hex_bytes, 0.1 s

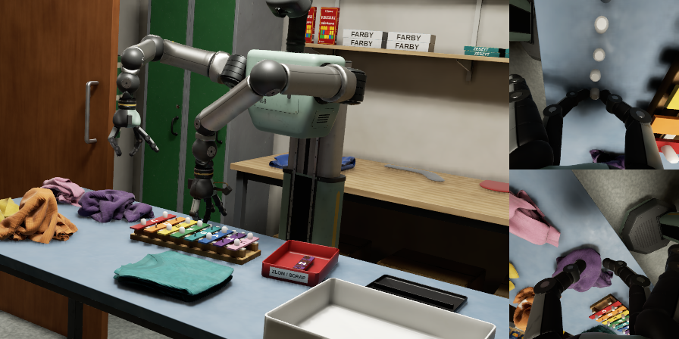R -409 395 2173, 0 100 0, 93 0 37, 24, tips 0 -22 145, 23 102 129, 0 20 147, -23 102 129. L -122 562 1960, 2 100 4, -47 5 -88, 14, tips 0 17 145, 23 -100 132, 0 -14 147, -23 -103 129. Base. Camera 1380, 1 19 98, 100 -8 0

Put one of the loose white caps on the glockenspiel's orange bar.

800800800800800800CE5800800800800800800800800800800800800800800800800800800FFF800800800800800800800800800800800800800800800
